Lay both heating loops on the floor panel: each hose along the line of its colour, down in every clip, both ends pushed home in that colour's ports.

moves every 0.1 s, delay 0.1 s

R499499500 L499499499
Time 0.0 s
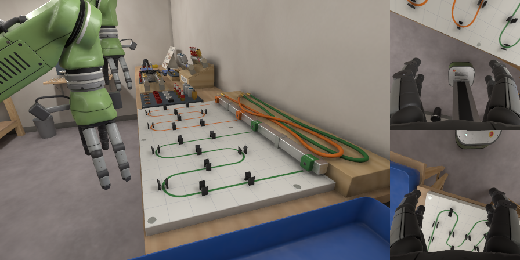C524 R448554340500600500442500581126t518426647i518574647m482574647r482426647e385519305 L426533437500600500558500418126t518574647i518426647m482426647r482574647e360492403

R499497499 L499497500
R499490499e501491501 L498490500e501491501
R499482499e501483501 L498482500e501483501
R498474500e501476501 L498474499e501476501
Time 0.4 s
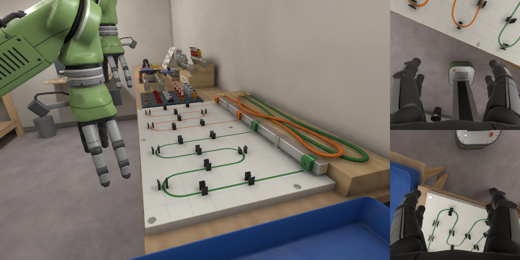C524 R449550340500600500442500581126t518426647i518574647m482574647r482426647e385515305 L426529438500600500558500419126t518574647i518426647m482426647r482574647e360488403

R498473499e501475501 L498473499e501475501
R499475499e502476501 L498475499e501476501
R499477500e502477501 L499477500e502477501
R499479500e501480501 L499479500e501479501
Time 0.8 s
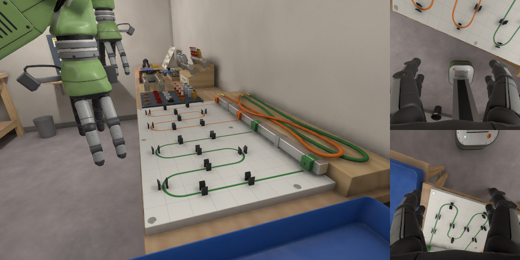C524 R448540340500600500442500581126t518426647i518574647m482574647r482426647e385507305 L426519437500600500558500419126t518574647i518426647m482426647r482574647e360480403

R499486500e500486500 L499486500e500485500
Re500494500 Le500493500
hold
L499499499
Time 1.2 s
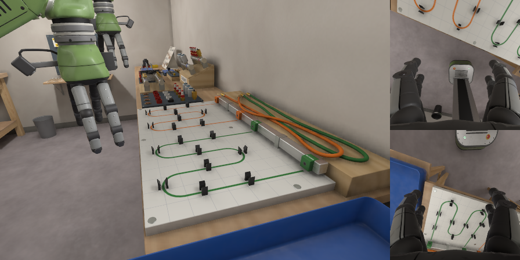C524 R448536340500600500442500581126t518426647i518574647m482574647r482426647e385501305 L426515437500600500558500419126t518574647i518426647m482426647r482574647e360473402

hold
hold
R508506491500498500500t500504500i500496500m500496500r500504500 L497501500500493500500t500495500i500505500m500505500r500495500
R518514482500496500500t500510500i500490500m500490500r500510500 L496504501500484500500t500490500i500510500m500510500r500490500
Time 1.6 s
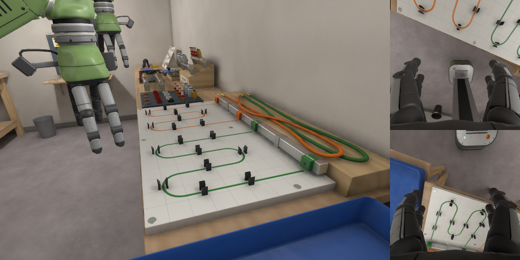C524 R450537339500600500441500581126t518427647i518573647m482573647r482427647e386501305 L426515438500600500561500421126t518573647i518427647m482427647r482573647e360474402

R524520472500494500500t500512500i500488500m500488500r500511500 L494509502500471500500t500488500i500512500m500512500r500488500
R525522465500492499500t500510500i500489500m500489500r500511500 L493512504500459500500t500490500i500511500m500511500r500489500
R521522457500491499500t500507500i500489500m500489500r500511500e504508488 L491515504500452500500t500493500i500511500m500511500r500489500e496518502
R516520452500491499500t500505500i500489500m500489500r500511500e500505486 L491515504500449500500t500495500i500511500m500511500r500489500e495513501
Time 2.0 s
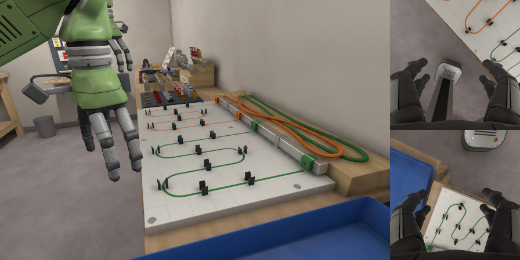C524 R460546325499600500433499574102t518441647i518558647m482558647r482442647e389506302 L424520439500600500593500463101t518559647i518442647m482442647r482558647e359480403

R513517446500490499500t500505500i500489500m500489500r500511500e500505485 L490516504500448500500t500495500i500511500m500511500r500489500e494510501
R511515441500490499500t500506500i500489500m500489500r500511500e501503491 L490516505500448500500t500494500i500511500m500511500r500489500e494512501
R509510440499490499500t500507500i500489500m500489500r500511500 L490515505500448500500t500493500i500511500m500511500r500489500
R507506441499490499500t500508500i500489500m500489500r500511500 L491516505500448500500t500492500i500511500m500511500r500489500e495517502
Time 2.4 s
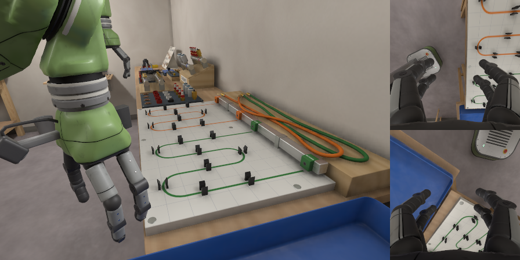C524 R464552304500600501424499565084t518447647i518546647m482546647r482453647e389507296 L420526441500600500596500527084t518553647i518454647m482454647r482547647e357484403

R503503442499489500500t500509500i500489500m500489500r500511500 L491517505500448500500t500491500i500512500m500512500r500488500e495516501
R498501442499490500500t500509500i500488500m500488500r500512500 L491516505500448500500t500491500i500512500m500512500r500488500
R493500441499490499500t500509500i500488500m500488500r500512500e499502485 L490515505500448500500t500491500i500512500m500512500r500488500e499511502
R490499442499490499500t500509500i500487500m500487500r500513500 L490516504500448500500t500491500i500512500m500512500r500488500
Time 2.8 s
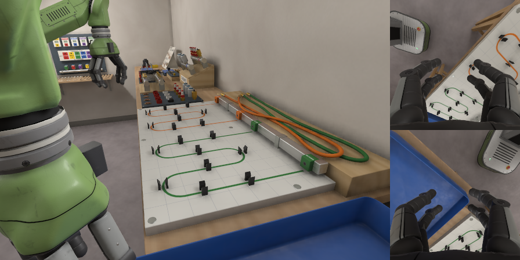C524 R464554277500600501414500551056t518459647i518531647m482531647r482468647e389506288 L417534444500600500544500590056t518541647i518469647m482469647r482531647e354493404

R487499442499489500500t500512499i500489499m500489499r500512499 L491516504500448500500t500488500i500511500m500511500r500489500
R484498440499489500500t500512499i500494499m500494499r500506499 L490516505500447500500t500488500i500506500m500506500r500494500
R480499442499490500500t500512500i500496500m500496500r500504500 L491515506500447500500t500487500i500504500m500504500r500496500
R477499446499490500500t500502500i500498500m500498500r500502500e495500486 L491516505500448500500t500495499i500509498m500509498r500491498e499511502
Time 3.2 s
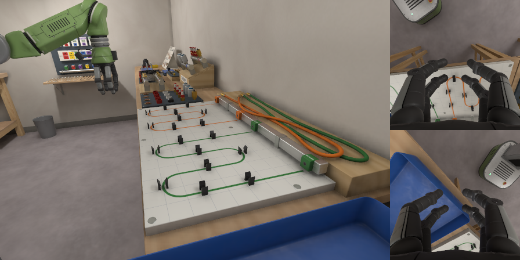C524 R458554255500600501408500539034t518472646i518522646m482522646r482478646e388505283 L414540445500600500479500598034t518528647i518478647m482478647r482522647e352499404

R472499454499490500500t500511497i500480493m500480493r500520493 L491516505500448500500t500480493i500530487m500530487r500470487
R469499460499490500500t500502500i500499500m500499500r500501500e489505492 L490516505500448500500t500496500i500499500m500499500r500501500e498507501
R464499464499490500500t500503501 L490517505500447500500i500492502m500492502r500508502
R460499466499491500500t500500502 L490516506500447499500
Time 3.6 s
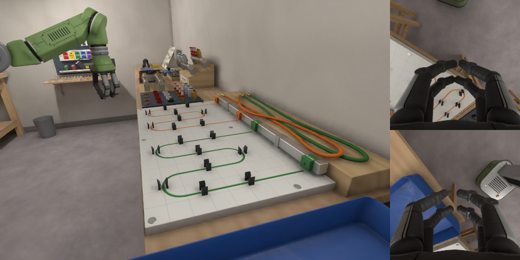C524 R444554234501600500403500524021t518478646i518516645m482516645r482484645e382506278 L410548448499600500413500549014t518517646i518487645m482486645r482514645e350505405

R457499468500491500500 L490515505500448499500i500493502
R457499469500491501500 L491515505500448500500
R460499472499491501500 L491515505500450500500
R465500477499492501500 L492515505500453500500
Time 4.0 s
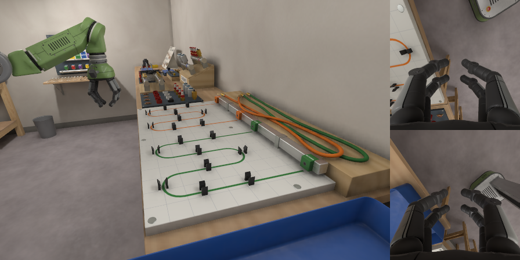C524 R429554223501600501401501513024t518480647i518519647m482519647r482481647e377505278 L407554450500600500401500486023t518520647i518481646m482481646r482519646e348511405

R474500483499495500500 L493511503500464500500
R483499489500497500500 L496506502500477500500
R491499495 L497503501500489500500
Re502517497 Le501509500
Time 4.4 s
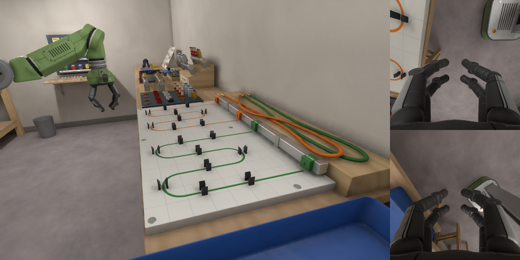C524 R419554217501600500400501505024t518480647i518519647m482519647r482480647e373504278 L405558451500600500418500443023t518520647i518481646m482481646r482519646e347516406

hold
hold
hold
hold
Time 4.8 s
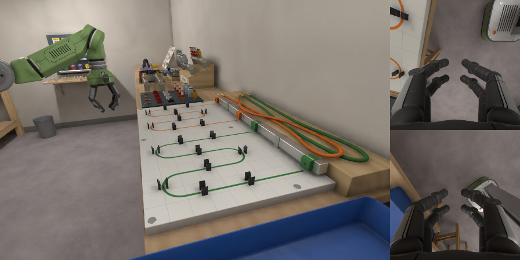C524 R419554217500600500400500505024t518480647i518519647m482520647r482480647e374509277 L405558451500600500418500443023t518520647i518481646m482481646r482519646e347517406

hold
R498499499 L498499500
R497498499 L498498500
hold
L498499499
hold
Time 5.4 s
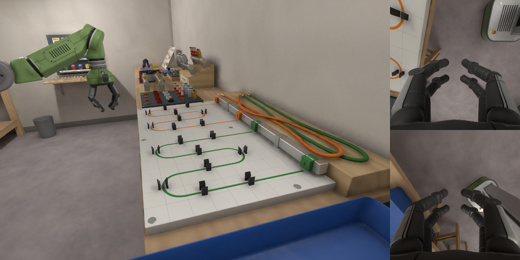C524 R418553217500600500400500505024t518480647i518519647m482520647r482480647e374508277 L405558451500600500418500443023t518520647i518481646m482481646r482519646e347517406

hold
B501501499
B505503498
B512506496
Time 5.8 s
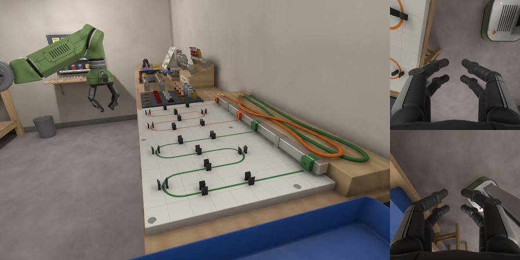C524 R418554217500600500400500506024t518480647i518519647m482520647r482480647e374508278 L405558451500600500418500443023t518520647i518481646m482481646r482519646e347517406

B519509493
B525512490
B530515488
B536517487
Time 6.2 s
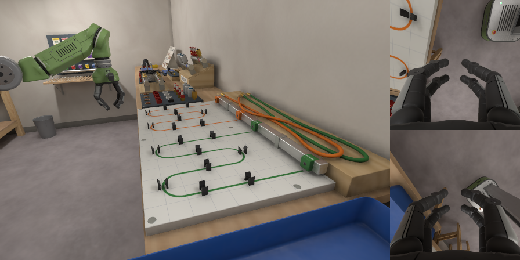C524 R420554223501600501400501508024t518480647i518519647m482520647r482480647e378508286 L412558457500600500417500445023t518520647i518481646m482481646r482519646e354517415

B541519485
B545522483
B550524481
B553525479
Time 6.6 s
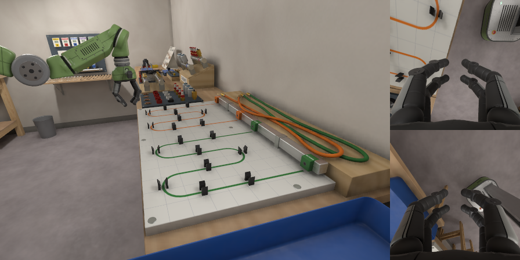C524 R425554235500600500401500512024t518480647i518519647m482520647r482480647e386508301 L428558469500600500414500449023t518520647i518481646m482481646r482519646e369517431

B557527478
B560528477
B562529477
B562529476
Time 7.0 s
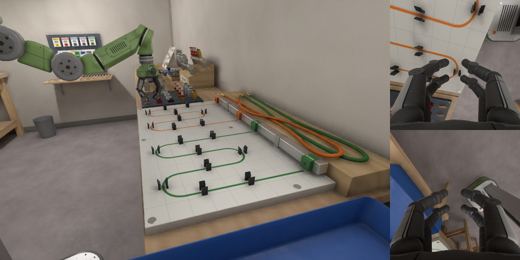C524 R432554250501600500402501518024t518480647i518519647m482520647r482480647e395508315 L448558483500600500411500454023t518520647i518481646m482481646r482519646e384517446

R499500500 B563530476
B563530476
B562530476
B562529476
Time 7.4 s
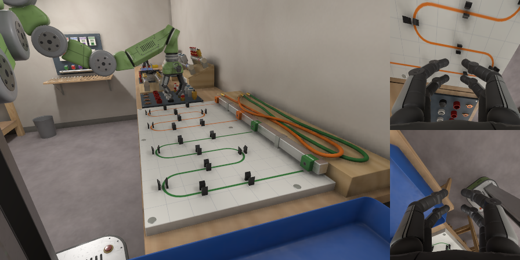C524 R441554267501600500403500525024t518480647i518519647m482520647r482480647e409508335 L473558499500600500408500460023t518520647i518481646m482481646r482519646e407517466

B560528477
B557527479
B553526480
B549524481
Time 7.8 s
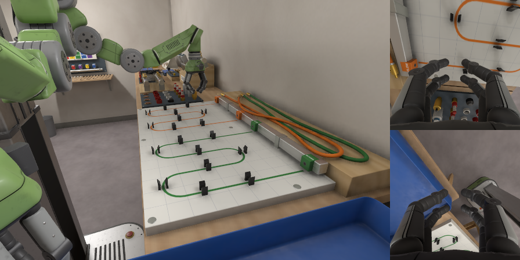C524 R451554283500600500405500531024t518480647i518519647m482520647r482480647e423508353 L499558513500600500406500466023t518520647i518481646m482481646r482519646e431517484

R498500499500500500500 B546522482
R498500499 B541519484
B536517487
L499499499 B530515489
